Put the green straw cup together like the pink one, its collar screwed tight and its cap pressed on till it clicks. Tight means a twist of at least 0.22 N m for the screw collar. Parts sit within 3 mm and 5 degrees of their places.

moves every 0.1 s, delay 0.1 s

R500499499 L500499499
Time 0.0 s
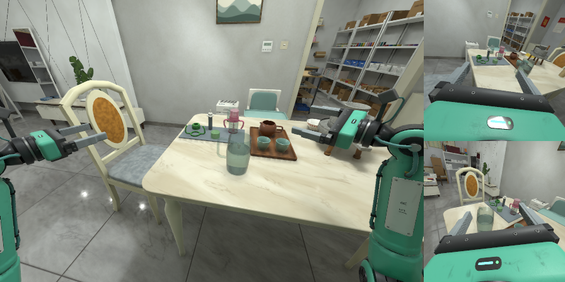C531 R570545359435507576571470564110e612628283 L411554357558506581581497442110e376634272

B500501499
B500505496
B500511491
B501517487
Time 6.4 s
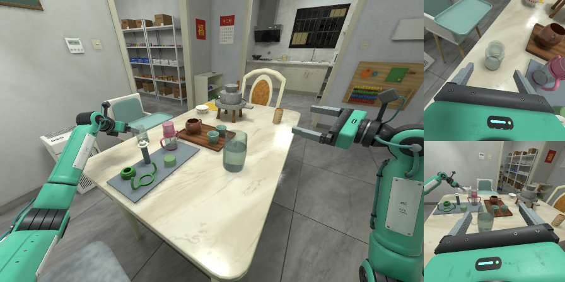C531 R570545359435507576571470564110e612628283 L390597436518560578597499478094e382607310

L503511513
L503504505
L501500501
hold
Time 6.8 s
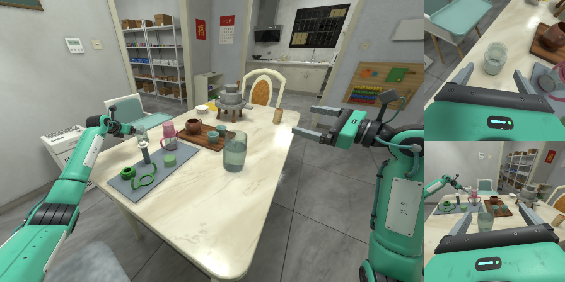C531 R570545359435507576571470564110e612628283 L391602441518560578598500478094e387607314

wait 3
L501497498
hold
L501497498
hold
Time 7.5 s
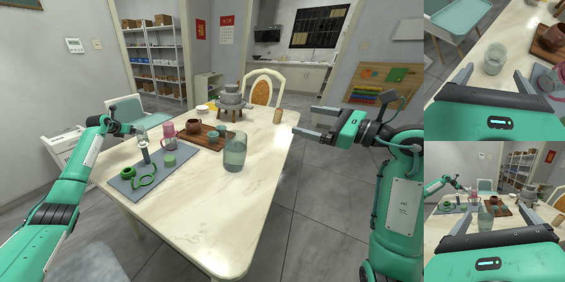C531 R570545359435507576571470564110e612628283 L391601441518560578598500478094e387607314

hold
L500499499
L501502503
L503507510
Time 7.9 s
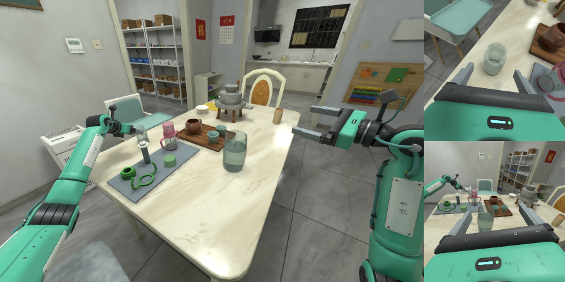C531 R570545359435507576571470564110e612628283 L391602442518560578598500478094e387607314

L505511517500501501500
L506514521
L506515522500500500500
L506514520
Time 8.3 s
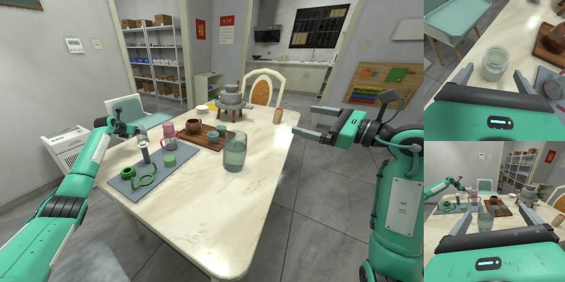C531 R570545359435507576571470564110e612628283 L393607449518560578597500477094e391604318

L505511515
L504508510
L502505506
hold
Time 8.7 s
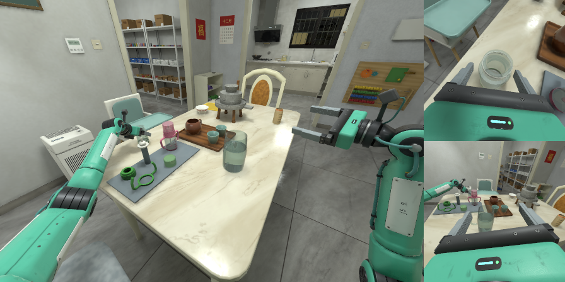C531 R570545359435507576571470564110e612628283 L395612456518560578597500478094e397601323

hold
L500498499500500500461
hold
hold
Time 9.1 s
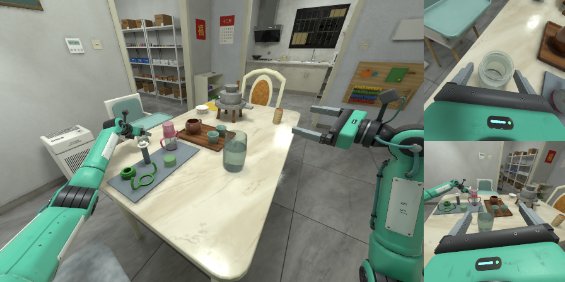C531 R570545359435507576571470564110e612628283 L395613457518560578597500478084e398600324

hold
hold
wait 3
L500488499
L500476499
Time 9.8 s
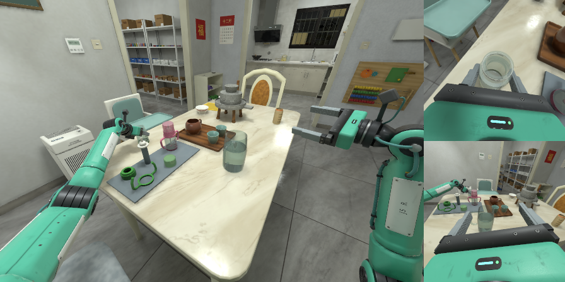C531 R570545359435507576571470564110e612628283 L395612456518561578597500478065e398600324

L501464498500502501500
L503457496500504501500e503482507
L506450493501505501500
L510446490501506502500
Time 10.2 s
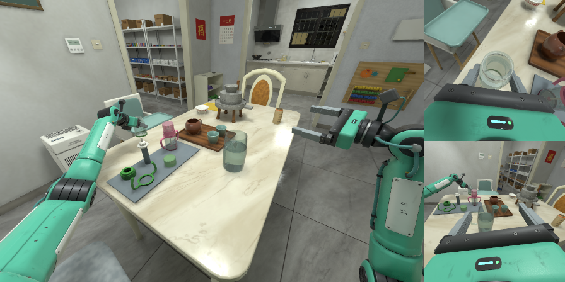C531 R570545359435507576571470564110e612628283 L396596456521560577596501474065e397594326

L514444484501508502500
L520447478500509502500
L525454472500509502500
L530460467500510502500e499500499
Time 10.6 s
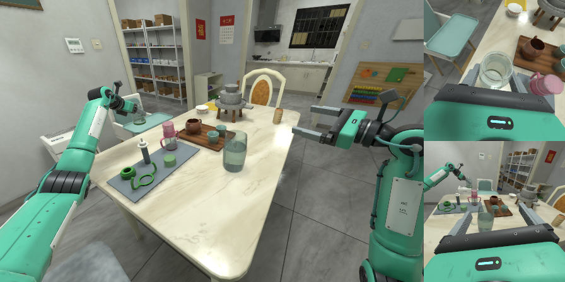C531 R570545359435507576571470564110e612628283 L403574448527561575593504463065e395587327

L534469463500512502500
L538475460500513501500
L539481457500513501500
L540487454499514501500
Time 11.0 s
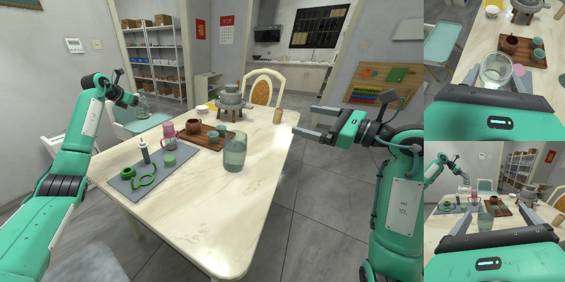C531 R570545359435507576571470564110e612628283 L418561432538561570585507447065e393589325

L540493453499516501500
L540498452499517501500e502517495
L539504451498517500500e504519495
L538509451498517500500e503520494
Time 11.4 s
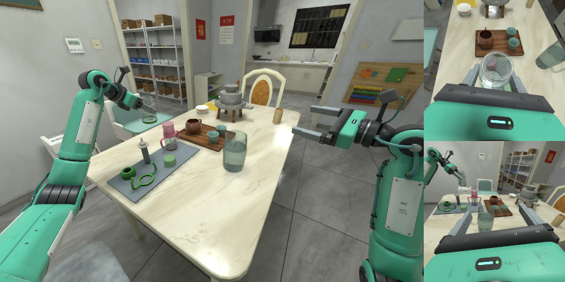C531 R570545359435507576571470564110e612628283 L435559412552562559570509429065e391594323

L536513450498517500500e502522492
L535518450498517499500e503524490
L533521451498516499500
L531524452498516498500e490520482
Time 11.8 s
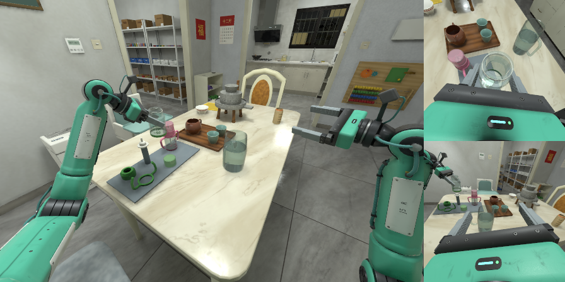C531 R570545359435507576571470564110e612628283 L450565391564564543551507414065e392604319

L529528453498515498500e488521480
L528531454498514498500
L527534456497513498500
L525538459497513497500
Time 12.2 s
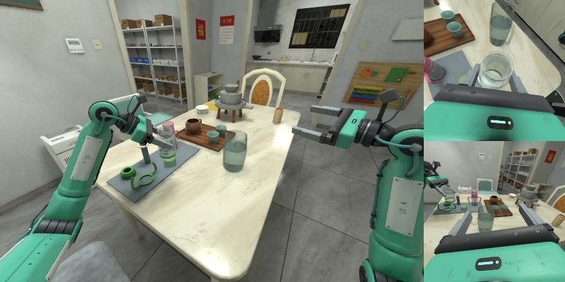C531 R570545359435507576571470564110e612628283 L463577371573563527532504405065e389613311

L521543464498512497500
L517545471498510498500e504532472
L512543480498508498500e505527474
L507538489499505499500e502521477
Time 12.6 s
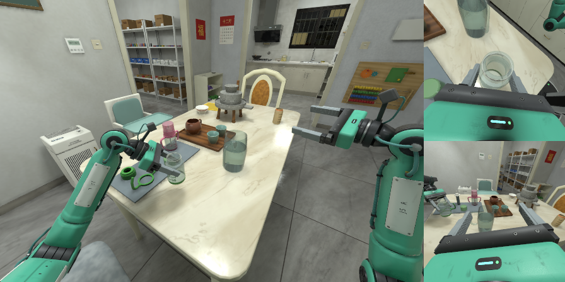C531 R570545359435507576571470564110e612628283 L472598357579561512515500401065e389630296

L502528494
L501517497
L500507499500500500500
hold
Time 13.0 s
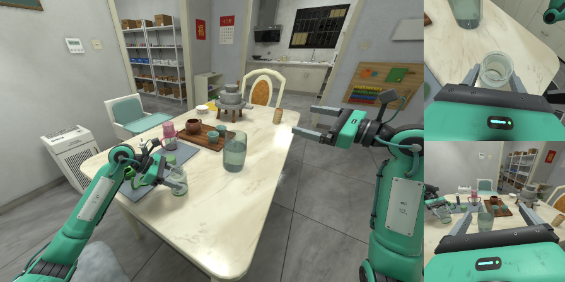C531 R570545359435507576571470564110e612628283 L472607356579561510513500401065e389634291

hold
hold
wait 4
L499506499
L499512499
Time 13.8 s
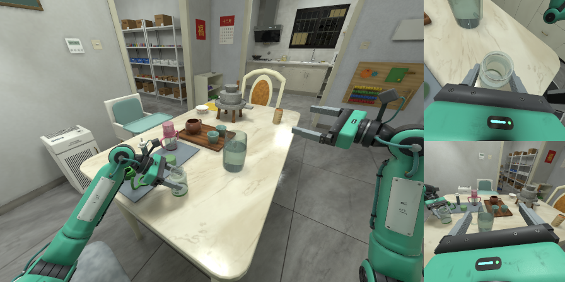C531 R570545359435507576571470564110e612628283 L472608356579561510513500401065e389634291

L500513499
L500511499
L500506499
L500504499500500500529
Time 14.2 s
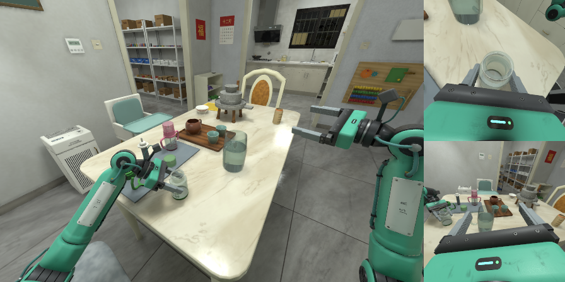C531 R570545359435507576571470564110e612628283 L472612356579560511513500401065e388636288

hold
hold
hold
L498497499
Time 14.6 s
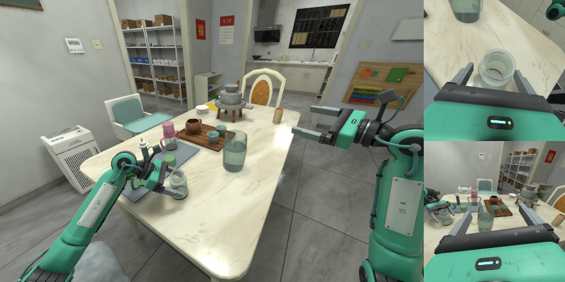C531 R570545359435507576571470564110e612628283 L472614356579560511513500401094e388636287

L490491498
L481484497e492493501
L473478496e488490501
L468475495499499501500e483487500
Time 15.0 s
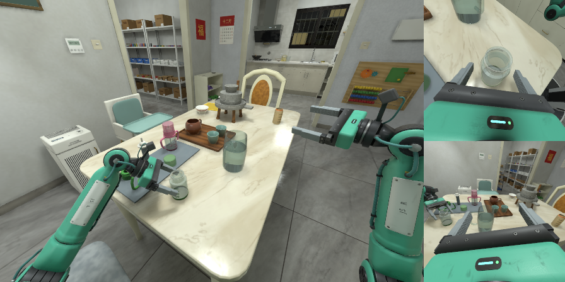C531 R570545359435507576571470564110e612628283 L466609355579560511513500401094e386634287

L464474495499495502500
L463475495499490503460
L460480494498480505460
L457486493496471507460e471485476
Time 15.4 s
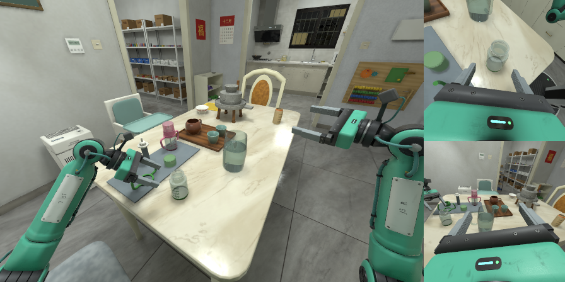C531 R570545359435507576571470564110e612628283 L448598353573564522530499405063e373626283

L458493491496467507467e475489472
L460499489496465506500e479493470
L460502488497465505500e483496470
L460503488497467504500e488498473
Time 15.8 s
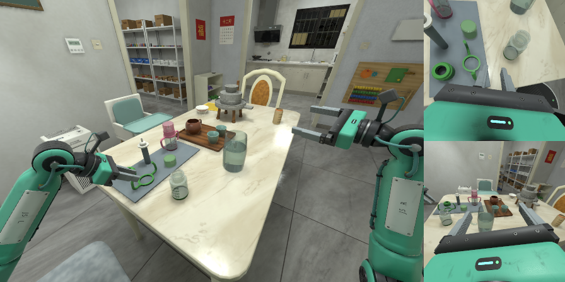C531 R570545359435507576571470564110e612628283 L432596349551572547569498428030e366623273

L466510493498472503500
L475518500498479503500
L488518504499486502500
L497513505500492501500
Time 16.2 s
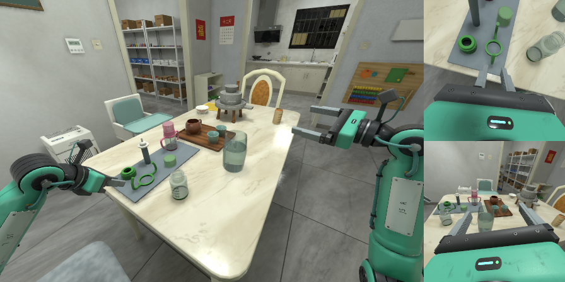C531 R570545359435507576571470564110e612628283 L419602348528575560591500458030e363624262

L501507503500496500500
hold
L500499499
hold
L501500500
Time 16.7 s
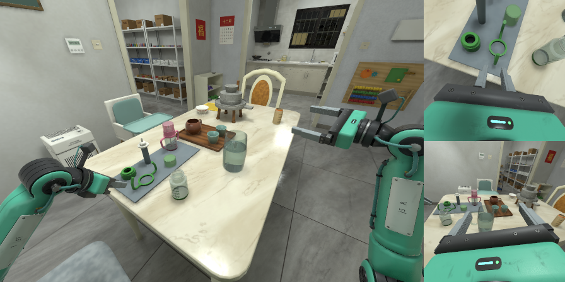C531 R570545359435507576571470564110e612628283 L419605349524575561593500463030e363626261

L505509507
L509519515
L510524519500501501500
L510523518
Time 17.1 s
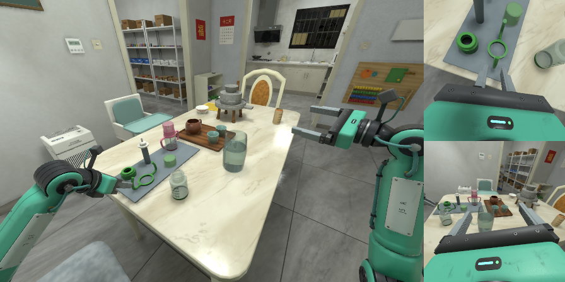C531 R570545359435507576571470564110e612628283 L422612355524576561593500463030e365628262

L508518514
L505512510
L502505504
hold
